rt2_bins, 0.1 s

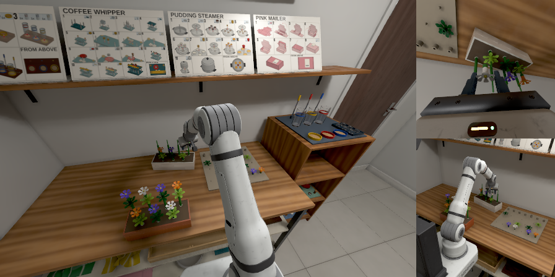R 740 118 214, 47 15 -87, -34 94 -2, 38. Base. Camera 10 131 765, 81 -18 -56, -21 -98 0

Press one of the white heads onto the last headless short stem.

0 135 134 124 128 129 127 255 128 128 128
